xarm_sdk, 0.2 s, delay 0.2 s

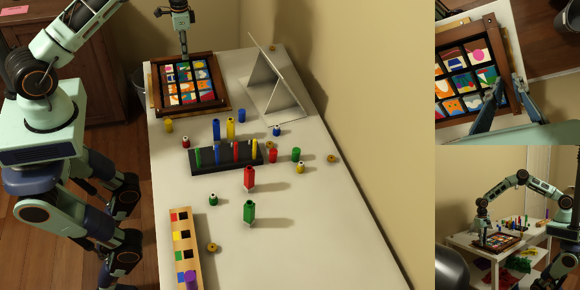R 444 429 850, 0 0 -100, 0 100 0, 23. Base. Camera 385 -901 1730, 8 68 -73, 99 -17 -4
arm.set_servo_cartesian([444.2, 429.1, 850.2, -179.9, -0.1, 180.0])
arm.set_gripper_position(141)
base.move(0.0, 0.0, 0.0)

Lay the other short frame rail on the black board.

arm.set_servo_cartesian([444.0, 429.1, 841.1, -179.9, -0.2, 180.0])
arm.set_gripper_position(68)
